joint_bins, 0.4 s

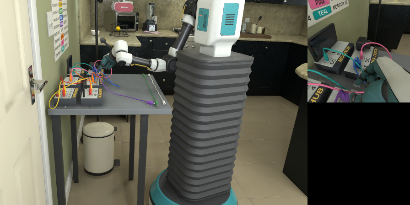R joints 17 1 88 -45 -84 116, 515 -369 937, 56 -17 -81, -30 -95 -1, 8, tips 15 31 124, 15 63 125, 6 43 74, -10 40 66, -21 39 59. Torso joints 415. Base. Camera 943 1206 1338, -43 -84 -34, -90 44 6

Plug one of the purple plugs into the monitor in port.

130 121 126 121 127 128 21 128 128 128 128 128 128 128 128 128 128 128 128 128 128 128 128 128 128 128
